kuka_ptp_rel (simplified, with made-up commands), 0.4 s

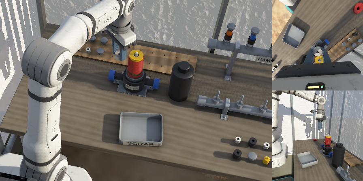R joints 17 6 103 -1 71 -155, 482 -132 228, 0 -1 -100, 66 75 -1, 29. Torso joints 371. Camera -530 -320 1354, 61 7 -79, 19 -98 6

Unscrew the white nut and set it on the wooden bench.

PTP_REL {A1 -4.01, A2 -5.80, A3 16.23, A4 -0.01, A5 -10.38, A6 4.09}
GRIP(0.0)
